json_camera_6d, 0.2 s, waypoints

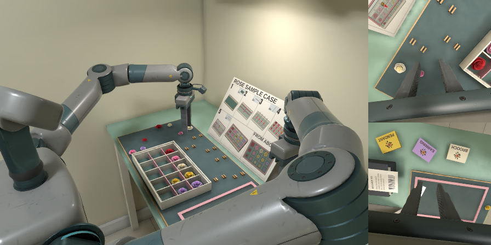R 290 185 774, 5 87 49, -89 27 -38, 34. L 12 19 1283, 4 88 48, -31 47 -83, 43. Base. Camera 727, -5 -87 -49
{"right": {"position": [0.290, 0.185, 0.774], "rotation": [0.460, 0.418, -0.783, -0.886, 0.268, -0.378], "gripper": 0.034}, "left": {"position": [0.012, 0.019, 1.283], "rotation": [0.949, 0.115, -0.292, -0.311, 0.468, -0.827], "gripper": 0.043}, "base": [0.000, 0.000, 0.000]}

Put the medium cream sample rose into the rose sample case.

{"right": {"position": [0.290, 0.185, 0.773], "rotation": [0.461, 0.419, -0.783, -0.886, 0.267, -0.379], "gripper": 0.034}, "left": {"position": [0.022, -0.010, 1.340], "rotation": [0.949, 0.116, -0.292, -0.311, 0.479, -0.821], "gripper": 0.043}, "base": [0.000, 0.000, 0.000]}
